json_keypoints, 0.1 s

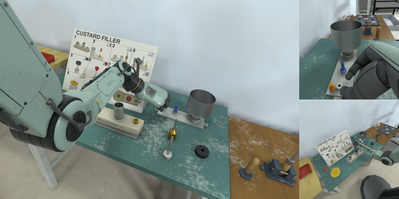R 689 -74 77, 60 -6 -80, -12 -99 -1, 7, tips 20 37 148, 21 74 149, 8 52 89, -14 48 79. Camera 56 -210 545, 78 23 -58, 36 -93 11
{"arm": {"points": [617.5, -66.2, 172.7, 691.0, -60.5, 77.0, 687.9, -87.4, 76.9], "thumb": [19.6, 37.2, 147.8], "index": [21.4, 74.0, 149.1], "middle": [7.5, 52.5, 89.2], "ring": [-13.7, 48.5, 79.3]}}

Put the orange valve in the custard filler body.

{"arm": {"points": [620.1, -66.5, 169.6, 693.9, -60.2, 73.9, 689.8, -91.2, 73.8], "thumb": [19.4, 34.7, 148.3], "index": [20.9, 77.2, 149.5], "middle": [8.0, 52.5, 89.7], "ring": [-13.2, 48.6, 79.9]}}
